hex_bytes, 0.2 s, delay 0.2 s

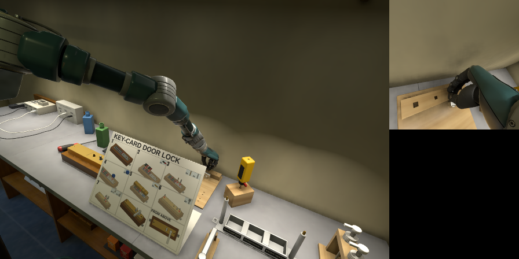R 136 582 799, 1 100 0, 95 -1 33, 0, tips 15 39 124, 24 53 125, 6 55 125, -10 41 60, -21 41 54. Base. Camera 637, 5 42 90, 99 -11 0

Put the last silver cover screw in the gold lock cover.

83270670B8047FD8FEFFF800800800800800800800800800800800800800800800800800800
